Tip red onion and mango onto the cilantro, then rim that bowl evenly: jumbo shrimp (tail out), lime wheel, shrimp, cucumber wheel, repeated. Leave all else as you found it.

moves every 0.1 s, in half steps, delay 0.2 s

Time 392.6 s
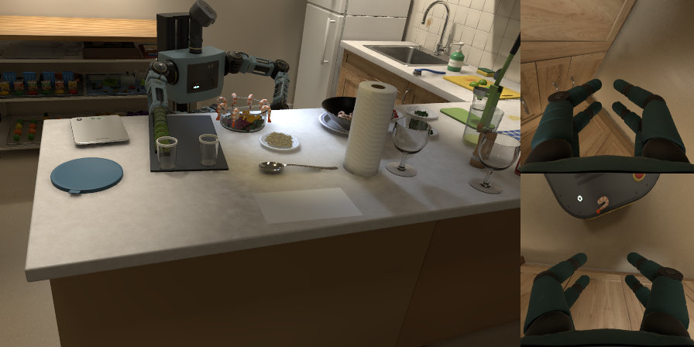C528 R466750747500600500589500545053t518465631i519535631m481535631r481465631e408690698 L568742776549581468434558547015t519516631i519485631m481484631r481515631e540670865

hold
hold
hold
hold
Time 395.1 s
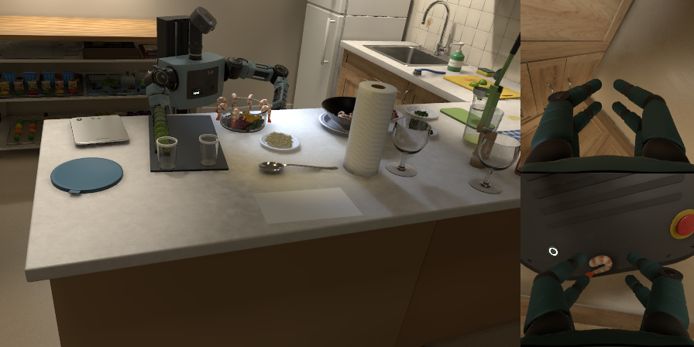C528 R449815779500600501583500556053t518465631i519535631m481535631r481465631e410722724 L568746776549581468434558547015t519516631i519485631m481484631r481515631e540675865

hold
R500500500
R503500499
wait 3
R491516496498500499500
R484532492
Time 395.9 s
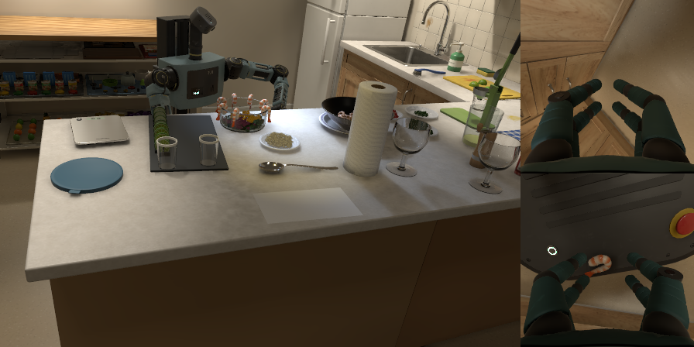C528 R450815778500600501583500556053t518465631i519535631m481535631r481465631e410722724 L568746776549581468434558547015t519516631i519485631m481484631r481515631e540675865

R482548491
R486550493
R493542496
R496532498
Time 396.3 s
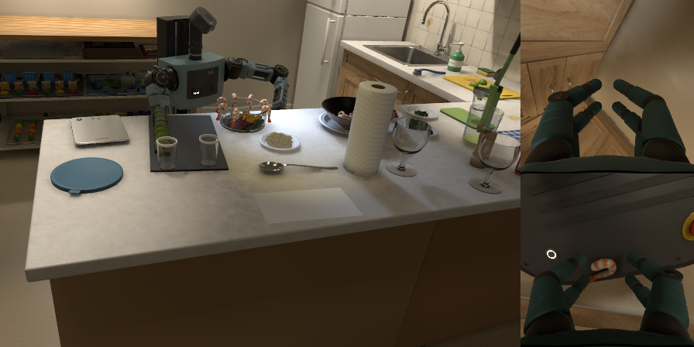C528 R447822777500600500583500556053t518465631i519535631m481535631r481465631e409724727 L568746776549581468434558547015t519516631i519485631m481484631r481515631e540675865

hold
hold
hold
hold
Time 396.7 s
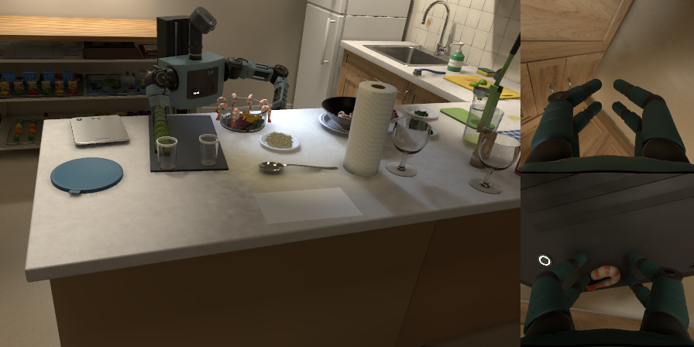C528 R447826777500600500583500556053t518465631i519535631m481535631r481465631e409725729 L568746776549581468434558547015t519516631i519485631m481484631r481515631e540675865

R499484502500504500500t500512500i500488500m500488500r500512500e506494492
R503470504500510500500e503492486
R508470506500532500500t500512500i500488500m500488500r500512500e496498494
R513482511500554500500t500511500i500488500m500487500r500512500e488508510
R515494514500570500500t500504499i500494499m500495499r500505499e486516524
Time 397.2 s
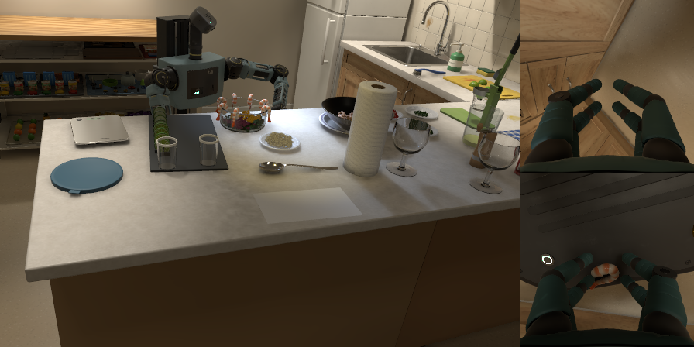C528 R448822777500600500586500551031t518477631i519524631m481525631r481476631e410724727 L568746776549581468434558547015t519516631i519485631m481484631r481515631e540675865

R519500516500578500500t500505500i500495500m500496500r500504500e485518530
R519500516500580500500t500503499i500496499m500496499r500504499e486518533
R519500516500580500500t500504499i500495499m500495499r500505499e486516533
R518500518498580499500t500501500i500498500m500498500r500502500e488516534
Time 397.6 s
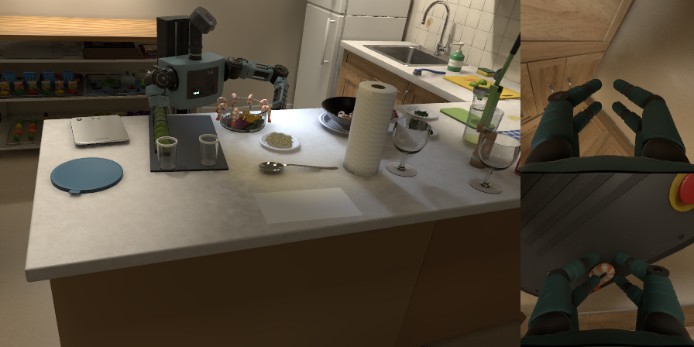C528 R451822780499600500599501511017t518484631i519517631m481518631r481482631e407727732 L568746776549581468434558547015t519516631i519485631m481484631r481515631e540675865

R516502517498578499500t500502500i500496499m500497499r500503499e489514535
R515506514499566497500t500501500i500498500m500499500r500501500
R511512510501552498500t500499501i500501501m500500501r500500501
R505520507501532498500i500502501m500501501
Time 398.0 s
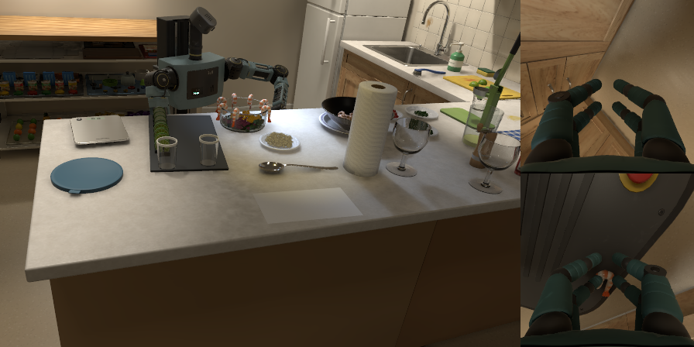C528 R454822782499600500594500466011t518486631i519513630m481514630r481486630e405729737 L568746776549581468434558547015t519516631i519485631m481484631r481515631e540675865

R503524504
R500518500
R500510500
hold
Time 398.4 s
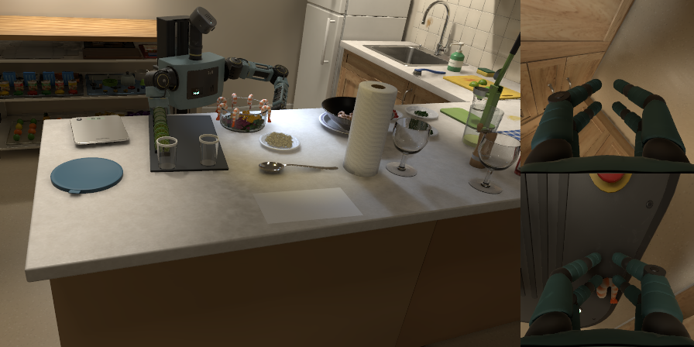C528 R455826783500600500588500453014t518485632i519515631m481515631r481485631e405730741 L568746776549581468434558547015t519516631i519485631m481484631r481515631e540675865

hold
hold
R494498490
R488498483
R482498478500496500500
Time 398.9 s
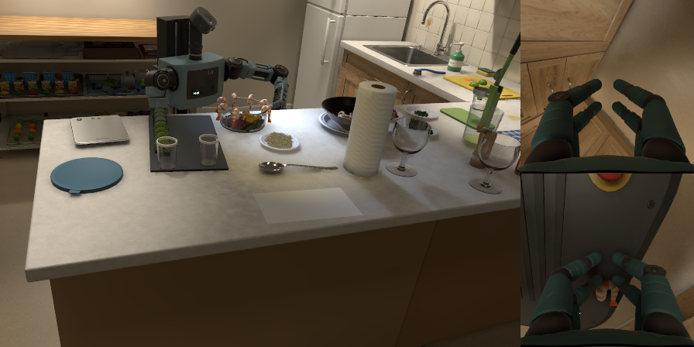C528 R455826783500600500589500453014t518485632i519515631m481515631r481485631e405730741 L568746776549581468434558547015t519516631i519485631m481484631r481515631e540675865

R479498479500490500500
R475500479500486500500
R474500480500484500500
R472500480500486500500
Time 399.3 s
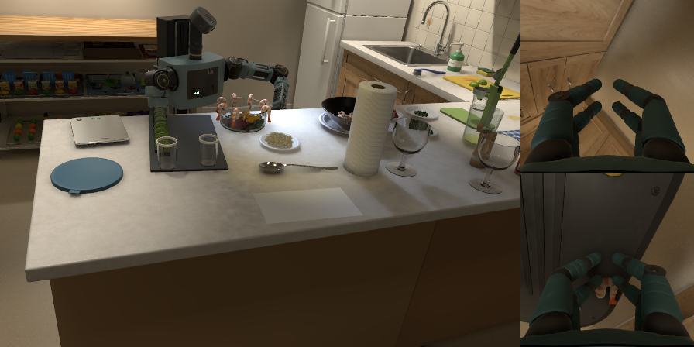C528 R452826780500600500590500456014t518485632i519515631m481515631r481485631e402730737 L568746776549581468434558547015t519516631i519485631m481484631r481515631e540675865

R473500478500486500500
R475500479500486500500
R475500479500484500500
R476500481500484500500
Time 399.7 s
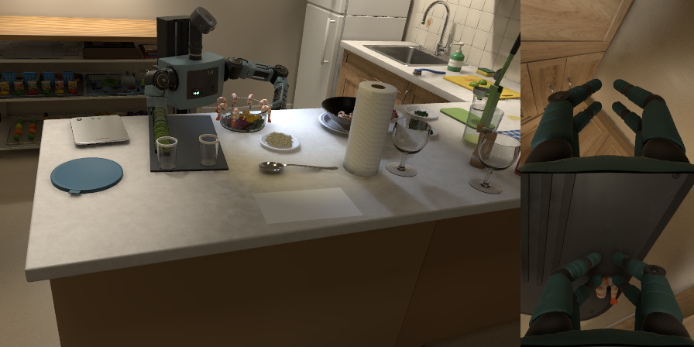C528 R447826776500600500593500464014t518485632i519515631m481515631r481485631e399729733 L568746776549581468434558547015t519516631i519485631m481484631r481515631e540675865

R475500479500486500500
R475500479500486500500
R476500477500486500500e491488473
R476500477500484500500
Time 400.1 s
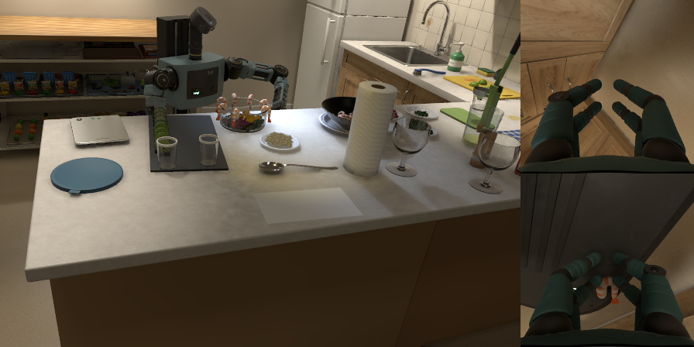C528 R443826773500600500596500473014t518485632i519515631m481515631r481485631e396727730 L568746776549581468434558547015t519516631i519485631m481484631r481515631e540675865

R476500477500486500500
R476500477500486500500
R477500475500486500500
R478498476500486500500
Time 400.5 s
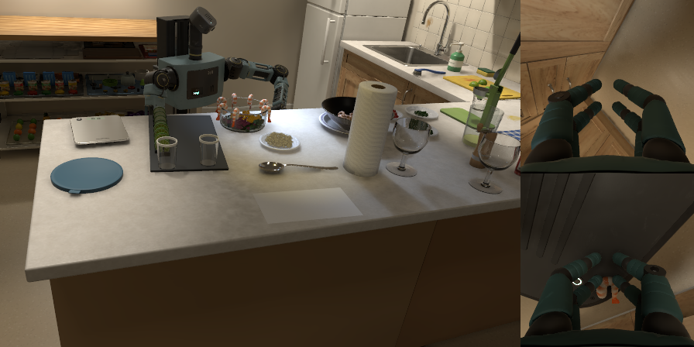C528 R439826769500600500598500481014t518485632i519515631m481515631r481485631e395726726 L568746776549581468434558547015t519516631i519485631m481484631r481515631e540675865

R482500478500486500500
R487500485
hold
hold
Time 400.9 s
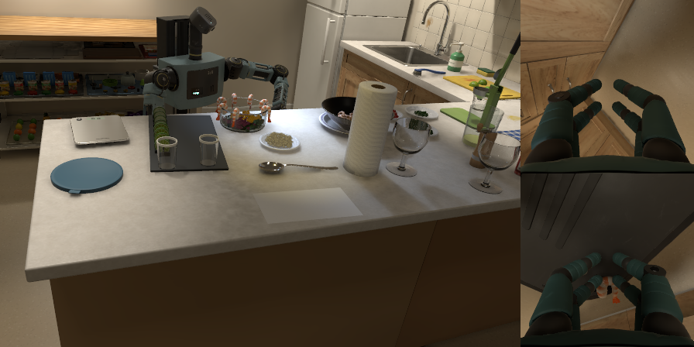C528 R436826765500600500599500489014t518485632i519515631m481515631r481485631e393724723 L568746776549581468434558547015t519516631i519485631m481484631r481515631e540675865

hold
hold
R497500496500498500500
R496500494500494500500
R494500490500492500500
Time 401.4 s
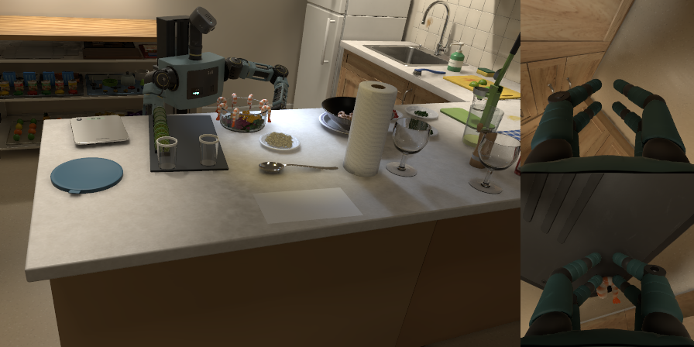C528 R436826764500600500600500490014t518485632i519515631m481515631r481485631e393724722 L568746776549581468434558547015t519516631i519485631m481484631r481515631e540675865

R495500488500492500500
R494500490500494500500
R495500491500494500500
R495498493
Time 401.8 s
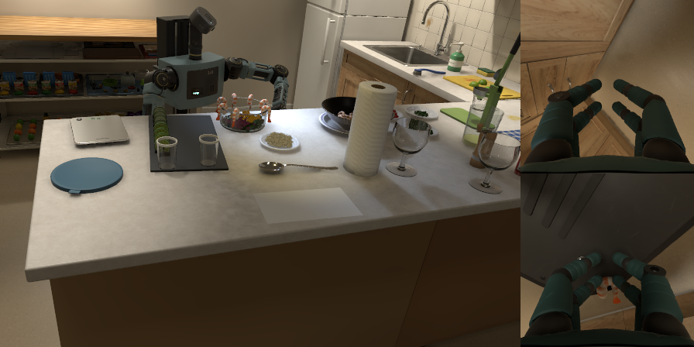C528 R435826763500600500600500494014t518485632i519515631m481515631r481485631e392723721 L568746776549581468434558547015t519516631i519485631m481484631r481515631e540675865

R496498494500496500500
hold
hold
hold
